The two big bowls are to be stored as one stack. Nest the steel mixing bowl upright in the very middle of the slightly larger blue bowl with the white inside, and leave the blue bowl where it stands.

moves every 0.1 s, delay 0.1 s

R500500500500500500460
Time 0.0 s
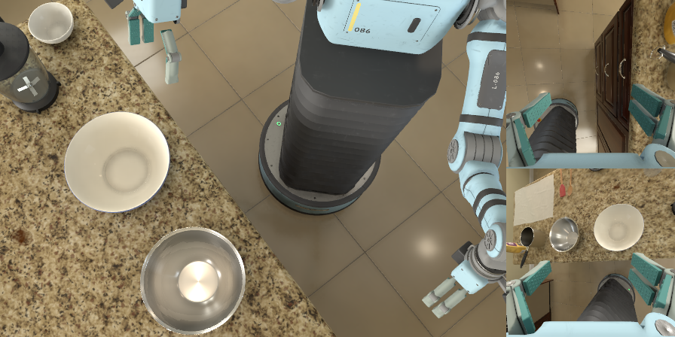C574 R457681354485586451449536578120e453662432 L600744259496596472419481444120e610722324

R501502498500497501460
R501506494500493502460
R501511490501489504460
R501515487501486506460
R502517485501483507479
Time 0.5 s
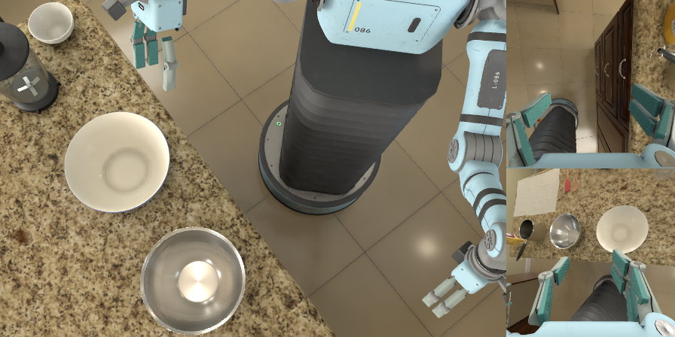C574 R457684351487586450439533572062e451665430 L600743259496596472419480444120e610722324

R503518484501482507500
R503518484501482507500
R503518485501482507500
R503518485500482507500e488538466
R504518483500482508500e493527476
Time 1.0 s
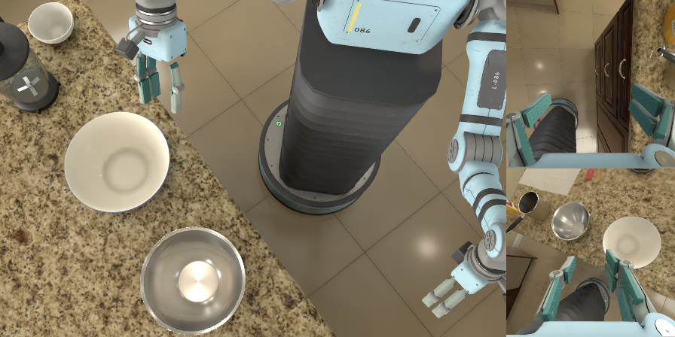C574 R458694342494585448415522547050e444677419 L600743259496596472419480444120e610722324

R504519482501482508500e498509492
R504519484501482508500e500501498
R504517485500483508500e498517488 L501500501
R505517485499483508500e498534473
R505518483499482508500e501538469
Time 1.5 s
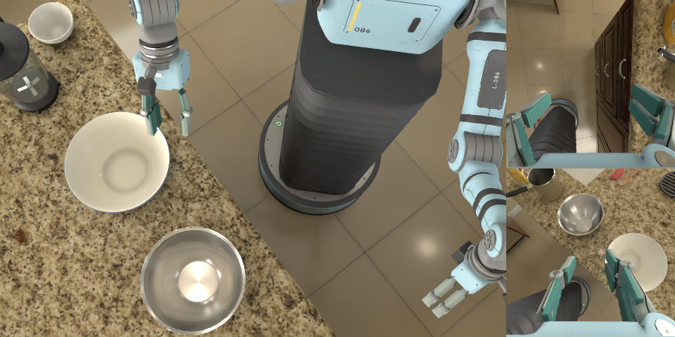C574 R460704333499585448402509516050e442687410 L600743259496596472419480444120e610722324

R504519482500483508500e504534471
R504518482500483508500e506530474
R505518483500483508500e507528477
R506519484499482508500
R506518484499482508500
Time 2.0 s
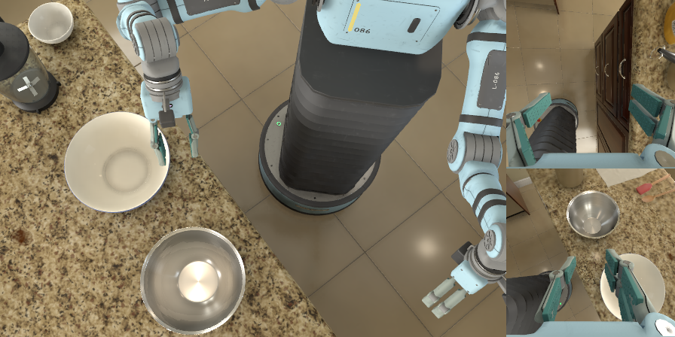C574 R462714324504585448401496486050e444705395 L600744259496596472419481444120e610722324

R506518484499483508500
R506519483499483509500
R506519482499483509500
R506519483499483509500
R507519484499483509500
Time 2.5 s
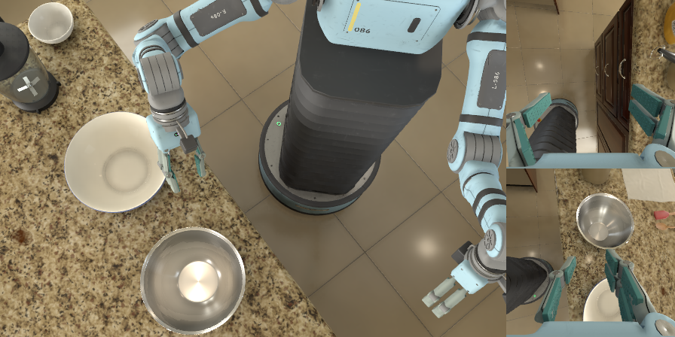C574 R466725314509586449414481452050e450718385 L600744259496596472419481444120e610722324

R507518484499483508500
R508518484499483508500
R507519484499483509500
R507519484498483509500
R507518483498483509500
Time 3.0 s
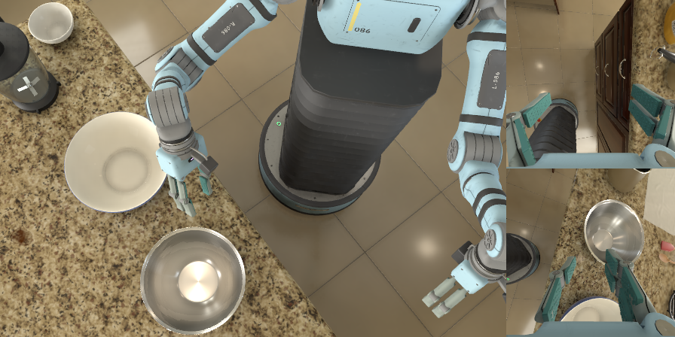C574 R470735305513587452438469428050e460728375 L600744259496596472419481444120e610722324

R508518484499483509500
R508518485499484509500
R506515487499486508500
R504510490499490506500
R503506494499494504500
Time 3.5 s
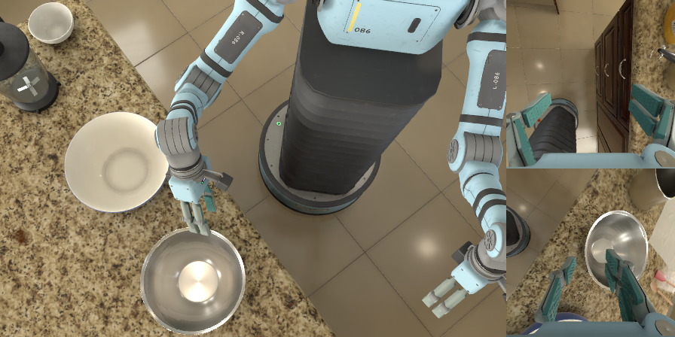C574 R474744297514588454467461414050e469734368 L600744259496596472419481444120e610722324

hold
hold
hold
hold
R500512499
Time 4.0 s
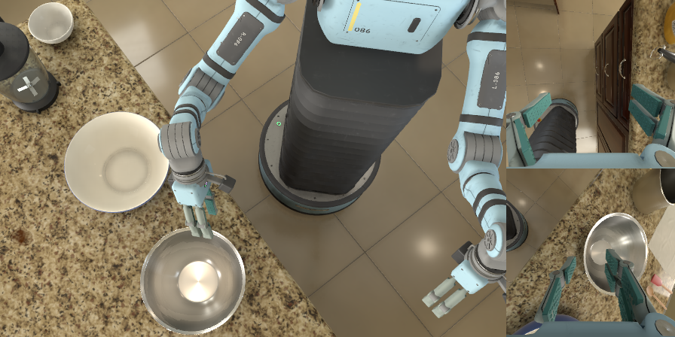C574 R474745296514588454471459413050e471735367 L600744259496596472419480444120e610722324

R500525496
R501529494
R502528492
R503523492
R503517493
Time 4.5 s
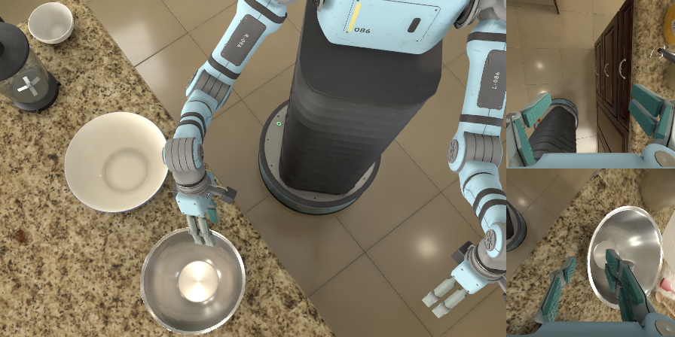C574 R475758293514588455471460413050e474740369 L600744259496596472419480444120e610722324

R501509496
hold
hold
R500500500500500500460
R500500500500500500460
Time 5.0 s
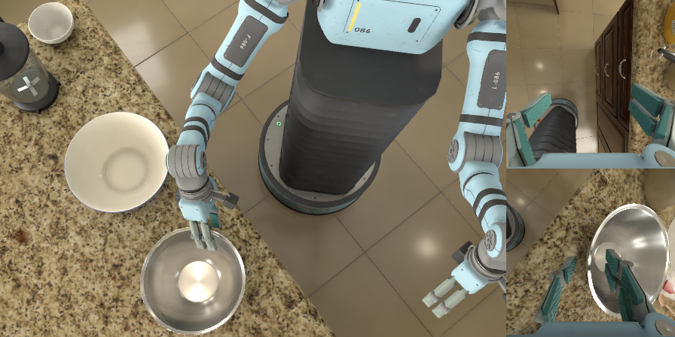C574 R475762291514588454471459413050e477741369 L600744259496596472419480444120e610722324

R500499500500500500460
R500499500500500500460
hold
hold
hold
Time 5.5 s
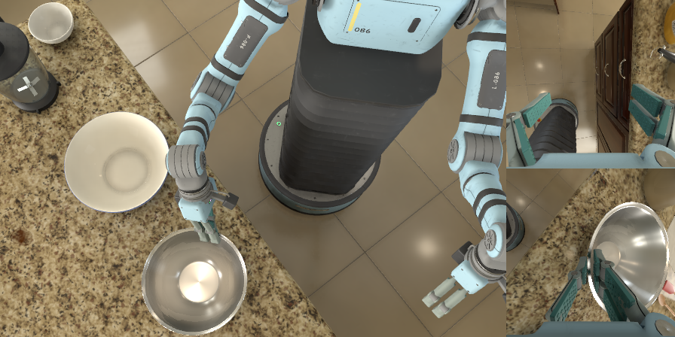C574 R475761291514588454471459413009e477741369 L600744259496596472419480444120e610722324

hold
R500489501
R498477503500502500500
R492466511499507500500
R485459521498512500500
R480459528498515500500
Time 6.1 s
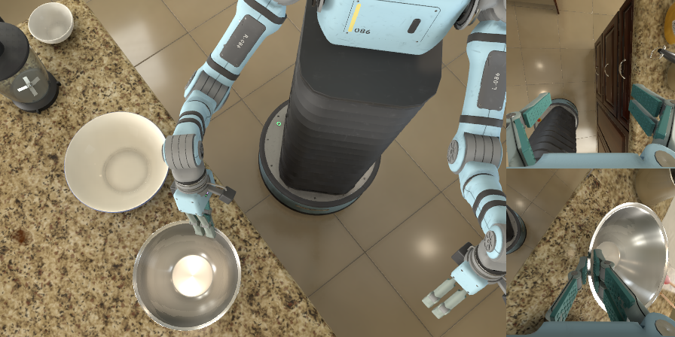C574 R473753293511588454466460415009e474738368 L600744259496596473419481444120e610722324

R478461531498516499500
R478465531498518499500
R479470530498518500500
R481477529498518501500
R483482528499518500500
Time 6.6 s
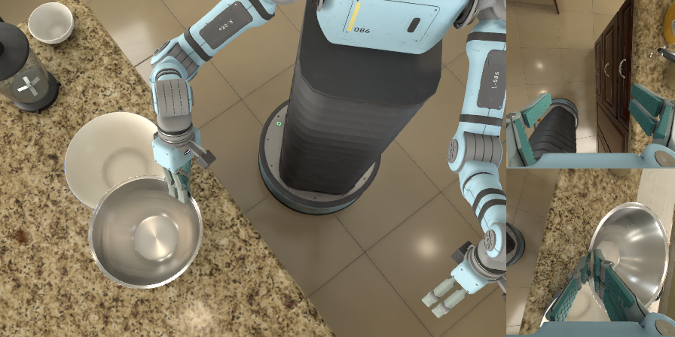C574 R462734309496587450441458431009e457727379 L600744259496596472419481444120e610722324

R484488526500519500500
R485493525501519501500
R486498523501518501500
R487501522501518500500
R488506520501518501500
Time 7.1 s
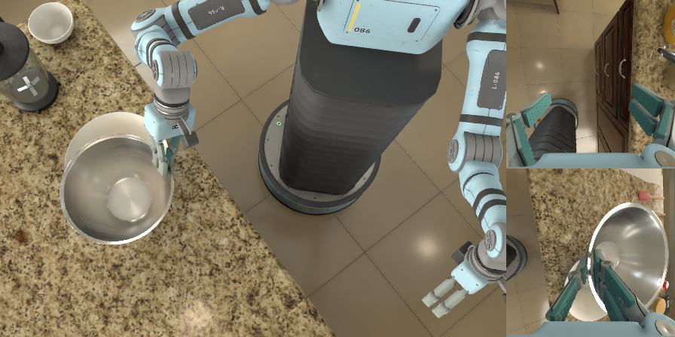C574 R453729324478587456419458459009e448718391 L600744259496596472419481444120e610722324

R490510517501517501500
R492511513500514501500
R495509509500509501500
R498505505
R500500502500501501500
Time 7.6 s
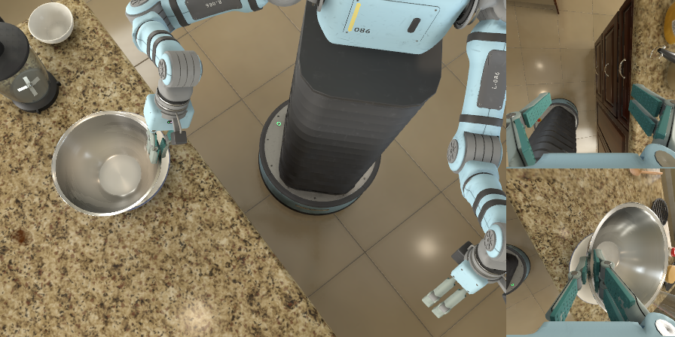C574 R449734331467587464411459480009e446714399 L600744259496596472419481444120e610722324

hold
hold
R499503503499504501500
R496510507499509502500
R495522509499513502500
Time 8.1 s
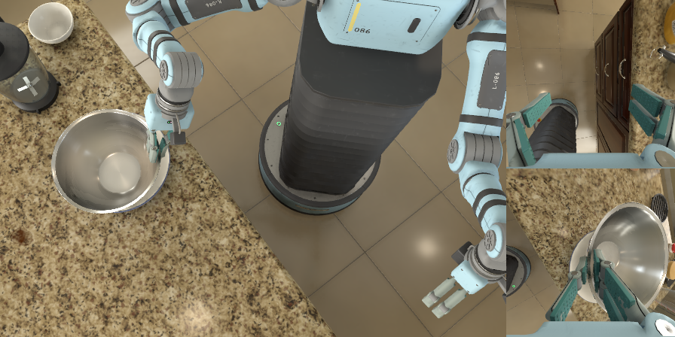C574 R448736332465587465411458484009e446714399 L600744259496596472419481444120e610722324

R494533509499514501500
R496537505499511500500
R499534501500505500500
R501528500500502500500
R502520501
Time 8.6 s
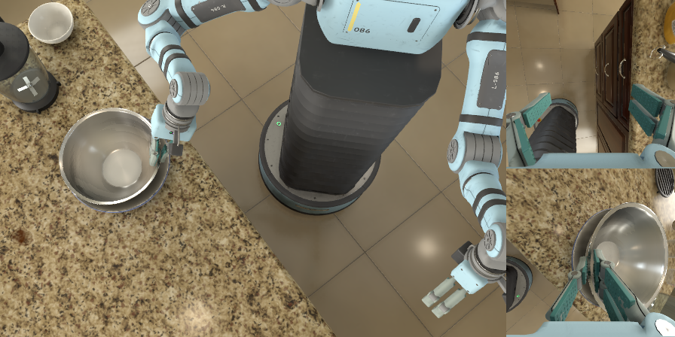C574 R446753334459586471410457501009e450724403 L600744259496596472419481444120e610722324

R501515502
R501510501
R501505501
hold
hold
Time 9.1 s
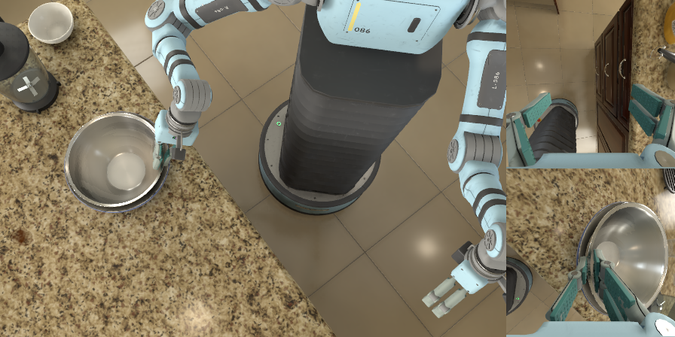C574 R446760334459586471410457502009e452729405 L600743259496596472419480444120e610722324

hold
R500500500501500500510
R500500500501500500509
R500500500500500500500
R501501500
R503496502
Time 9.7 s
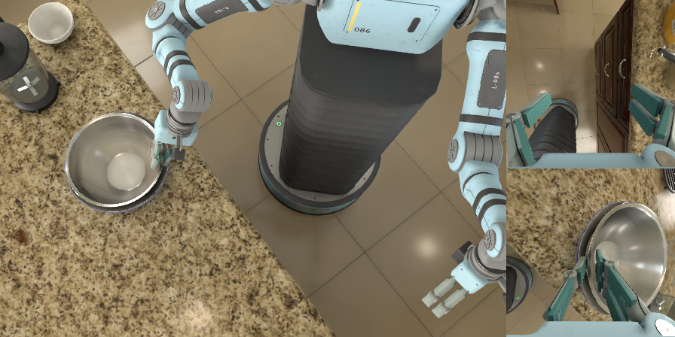C574 R446760334459586471410457501017e453729405 L600743259496596472419480444120e610722324

R506488504
R509477503498500500507
R511468501495500500500
R513461497491500500539
R515456491487500499500
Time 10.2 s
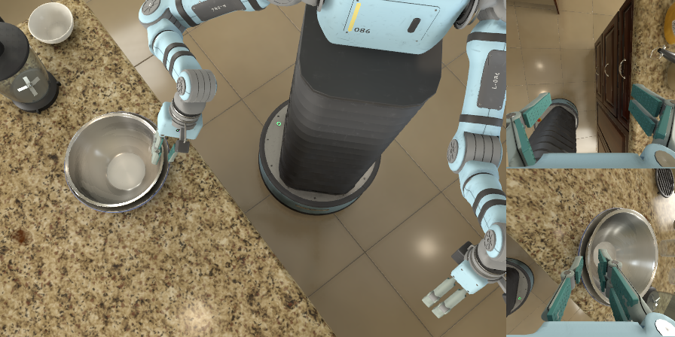C574 R449753335459586469410457502025e449723405 L600744259496596472419481444120e610722324

R514460488487500499540
R511469488489500499540
R507479491492500500526
R503490496
hold
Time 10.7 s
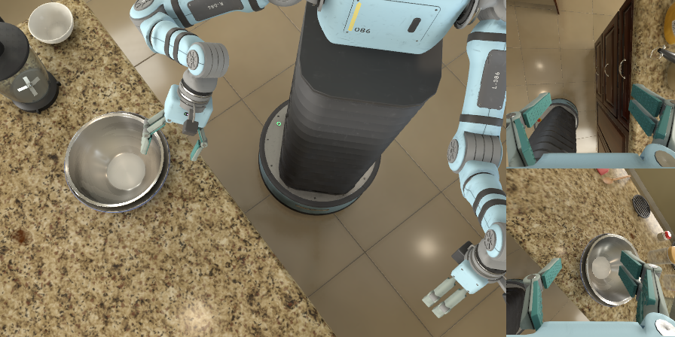C574 R456732331459577452409459511096e447718400 L600744259496596472419481444120e610722324

hold
hold
hold
hold
hold
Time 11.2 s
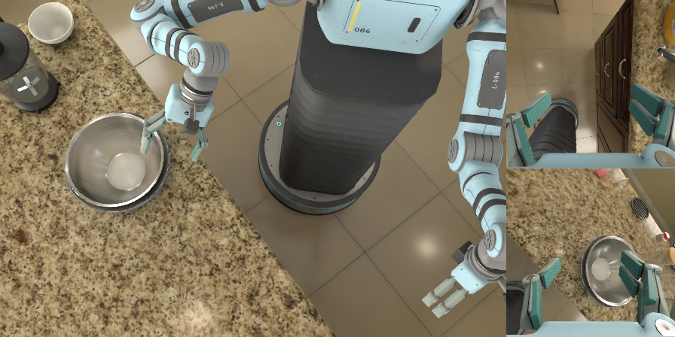C574 R456732331459577451409459512096e447718399 L600744259496596472419480444120e610722324

hold
hold
hold
hold
hold
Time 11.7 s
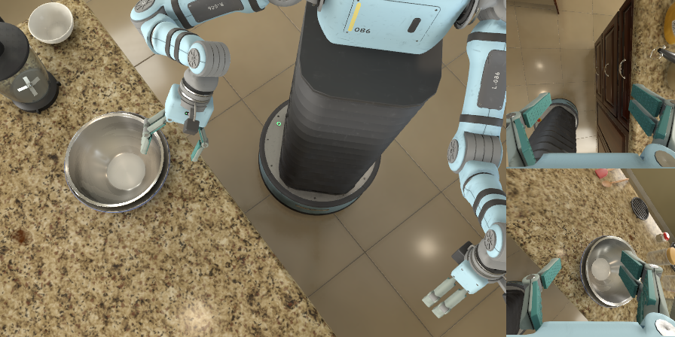C574 R456732330459577451409459512096e447718399 L600744259496596472419480444120e610722324

done
